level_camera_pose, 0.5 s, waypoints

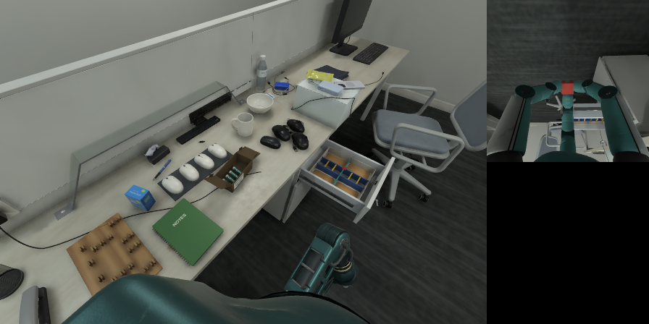R 308 767 196, 23 94 25, -32 -17 93, 15, tips 0 -19 152, 15 9 152, -9 5 151. Base. Head 41 49. Camera 1471, 0 76 66, 100 0 0
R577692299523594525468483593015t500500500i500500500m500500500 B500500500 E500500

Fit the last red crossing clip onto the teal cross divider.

R577692299523594525468483593000t500506497i493492496m502498499 B596502527
